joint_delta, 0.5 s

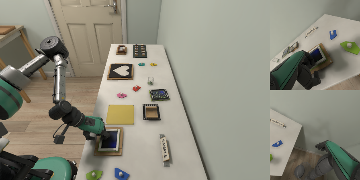R joints 127 35 -71 98 73 -103 64, 571 -98 1044, 0 -1 -100, 99 -11 0, 96, tips 15 -12 123, 21 106 124, 4 106 125, -13 107 122, -28 104 102. L joints -31 119 49 133 62 -71 90, 511 207 811, 1 0 -100, -97 -26 -1, 12, tips 17 -28 107, 18 -65 107, 6 -43 74, -10 -40 66, -21 -39 59. Torso joints 103. Base. Camera 730 -74 1410, -14 72 -68, 98 20 1

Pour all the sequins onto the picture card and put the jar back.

R500500500499500500500500t500500500 L565371501495518496476544t499530518i497469518m500500499r500500500l500501499 B500500500
